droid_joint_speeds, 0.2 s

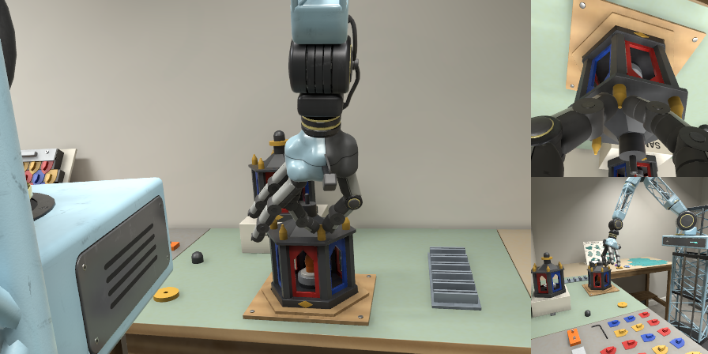R joints 50 38 27 123 -27 6 -99, 629 -226 170, 35 6 -93, -9 100 3, 3, tips 0 -14 175, 30 107 169, 0 13 177, -30 114 166. Torso joints 676. Camera -205 -253 423, 97 13 -20, 12 -99 -8

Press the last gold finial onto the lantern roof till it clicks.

[0.03, -0.02, 0.03, 0.00, 0.00, 0.03, 0.00, 0.99, 0.000, 0.000, 0.000, 0.000, -0.017, 0.015, 0.000, 0.006, 0.005, 0.000, -0.012, 0.007, 0.000]
